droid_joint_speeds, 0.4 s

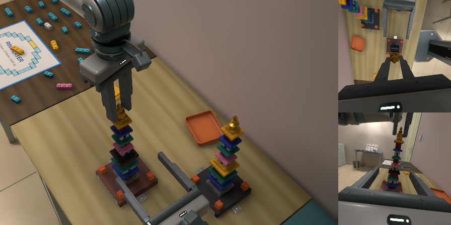R joints 66 70 -102 110 11 44 -133, 485 -186 897, 13 99 0, 99 -13 0, 107. L joints 102 3 -81 96 103 -98 -168, 496 -106 1036, 0 0 -100, -99 -12 0, 33. Torso joints 635. Camera 170 -571 1674, 47 46 -75, 71 -70 2

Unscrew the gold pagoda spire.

[0.00, 0.00, 0.00, 0.00, 0.00, 0.00, 0.00, 0.17, 0.08, 0.01, -0.10, 0.02, 0.05, 0.10, 1.28, 0.88, 0.001]
